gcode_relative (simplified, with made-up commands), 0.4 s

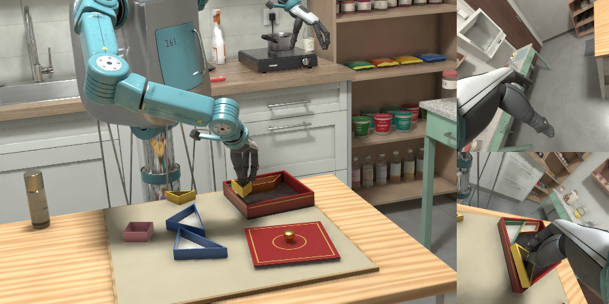R 429 -221 88, 0 0 -100, 5 100 0, 0, tips 15 38 124, 24 50 125, 6 52 125. L 336 447 323, 0 0 -100, -100 0 0, 96, tips 15 12 123, 21 -106 124, 4 -106 125. Base. Camera 1122 -1495 641, -48 82 -31, 87 48 -6

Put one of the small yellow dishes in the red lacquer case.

T1 G91 G1 X7.6 Y7.1 Z-1.5 A0.1 B0.3 C3.2 S0.4
